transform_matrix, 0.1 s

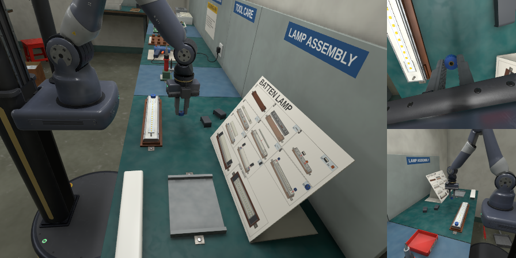R 427 -58 103, -1 4 -100, 99 16 0, 22. Base. Camera 348 -779 527, 15 81 -57, 99 -12 9
matrix: -0.163 0.987 -0.008 0.427 0.986 0.163 0.039 -0.058 0.040 -0.001 -0.999 0.103; gripper: 0.022
base: 0.000 0.000 0.000

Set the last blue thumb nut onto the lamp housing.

matrix: -0.444 0.896 -0.028 0.373 0.895 0.445 0.037 -0.090 0.045 -0.009 -0.999 0.101; gripper: 0.000
